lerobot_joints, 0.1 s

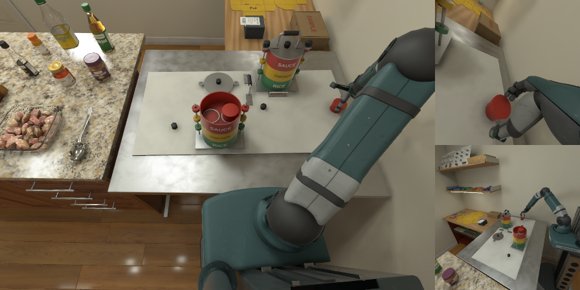R joints 42 43 98 2 0, 532 -409 77, 0 0 -100, 74 -67 0, 69, tips 15 5 125, 24 88 125, 6 90 126. Torso joints 712. Base. Head -4 62. Camera 4 168 764, 46 -3 -88, -7 -100 0
{"j1.pos": 42.3, "j2.pos": 43.1, "j3.pos": 98.0, "j4.pos": 1.8, "j5.pos": 0.0, "grip.pos": 72, "thumb_x.pos": 15.2, "thumb_y.pos": 5.1, "thumb_z.pos": 124.6, "index_x.pos": 24.0, "index_y.pos": 88.5, "index_z.pos": 125.3, "middle_x.pos": 6.4, "middle_y.pos": 90.1, "middle_z.pos": 125.9, "t1.pos": 711.6, "forward.pos": 0.0, "left.pos": 0.0, "turn_left.pos": 0.0, "pan.pos": -4.3, "tilt.pos": 62.2}

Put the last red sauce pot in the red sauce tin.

{"j1.pos": 42.3, "j2.pos": 45.3, "j3.pos": 93.4, "j4.pos": 4.2, "j5.pos": 0.0, "grip.pos": 72, "thumb_x.pos": 15.3, "thumb_y.pos": 5.2, "thumb_z.pos": 124.6, "index_x.pos": 24.0, "index_y.pos": 88.0, "index_z.pos": 125.4, "middle_x.pos": 6.4, "middle_y.pos": 88.6, "middle_z.pos": 125.2, "t1.pos": 711.7, "forward.pos": -0.1, "left.pos": 0.0, "turn_left.pos": 0.0, "pan.pos": -4.2, "tilt.pos": 62.2}
